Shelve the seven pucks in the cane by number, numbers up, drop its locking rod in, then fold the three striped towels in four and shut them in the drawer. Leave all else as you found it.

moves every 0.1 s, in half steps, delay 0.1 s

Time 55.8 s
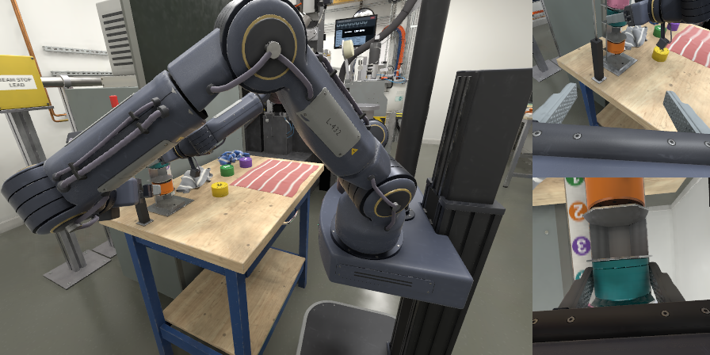C522 R402560457417539540456500410080e512502469 L424552375485539591599500517110e498487334

hold
hold
hold
R526498489
R551498477e517472491
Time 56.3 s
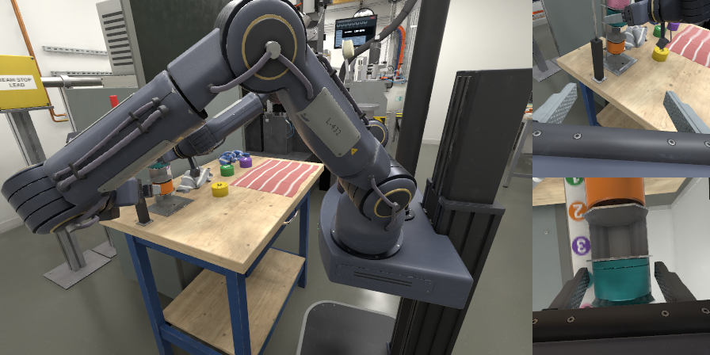C522 R403560457417539541456500410082e512502469 L424552375485539591599500517110e498487334

R564498472
R561500478
R563506485
R565512497500502500503
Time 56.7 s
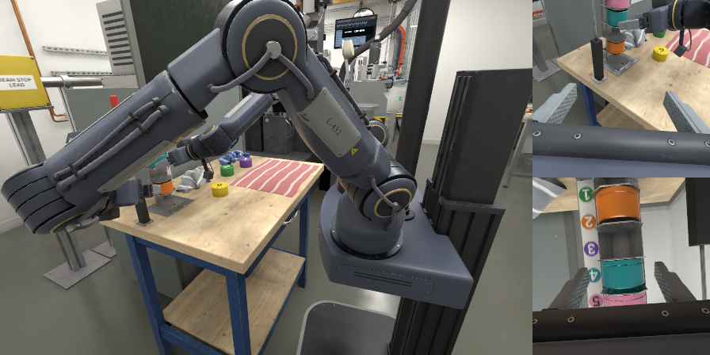C522 R416560452417539540456500410082e516495468 L424552375485539591599500517110e498487334

R563524520
R557534541500500500505
R553540557
R552540559
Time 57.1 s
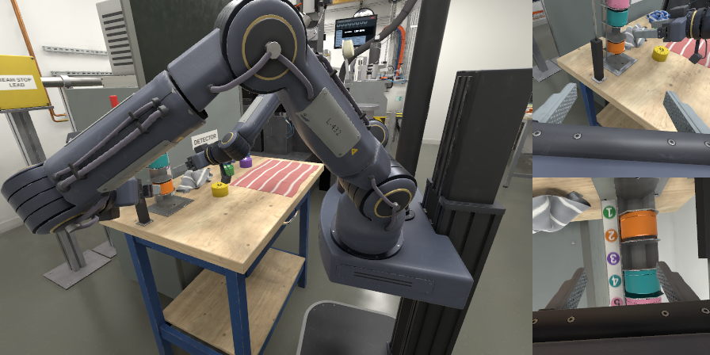C522 R430567459417539540456500410087e521490474 L424552375485539591599500517110e498487335

R551542557
R551542557500500500503
R549540556
R549540556
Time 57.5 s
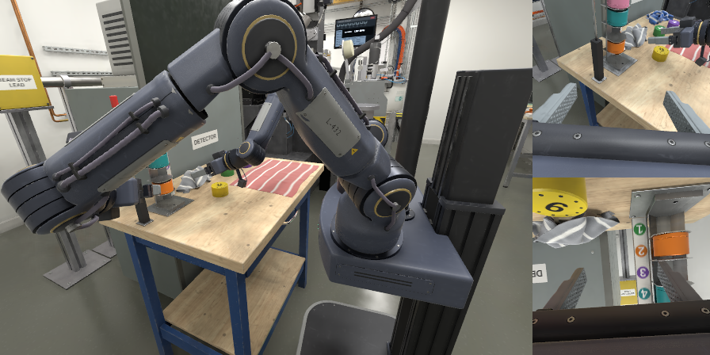C522 R439575469417539540456500410090e522491480 L424552375485539591599500517110e498487334

R545544552
R537548542
R524550527
R515550516500502500505
